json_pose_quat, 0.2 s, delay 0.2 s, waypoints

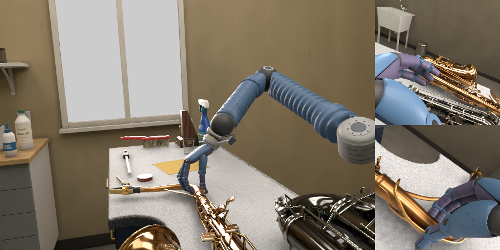R 365 -695 31, 19 12 -97, 69 -72 5, 30, tips 15 20 146, 23 66 143, 6 65 143, -10 73 137. L 540 4 347, -10 -87 -49, -99 14 -4, 116, tips 15 27 139, 23 -111 142, 6 -111 142, -11 -111 137. Camera 1252 -172 415, -84 -52 -16, -52 85 -5
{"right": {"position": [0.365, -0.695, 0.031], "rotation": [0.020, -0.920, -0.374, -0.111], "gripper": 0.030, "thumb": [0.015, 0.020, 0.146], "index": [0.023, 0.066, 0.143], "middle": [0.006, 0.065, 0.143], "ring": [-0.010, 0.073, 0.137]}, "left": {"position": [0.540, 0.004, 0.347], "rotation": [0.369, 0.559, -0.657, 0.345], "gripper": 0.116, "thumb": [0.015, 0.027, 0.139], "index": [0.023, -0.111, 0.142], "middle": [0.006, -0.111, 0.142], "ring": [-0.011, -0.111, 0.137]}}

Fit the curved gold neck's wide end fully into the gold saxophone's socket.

{"right": {"position": [0.371, -0.690, 0.032], "rotation": [0.017, -0.921, -0.374, -0.111], "gripper": 0.016, "thumb": [0.015, 0.055, 0.142], "index": [0.020, 0.041, 0.133], "middle": [0.006, 0.049, 0.135], "ring": [-0.010, 0.066, 0.136]}, "left": {"rotation": [0.369, 0.559, -0.657, 0.346]}}
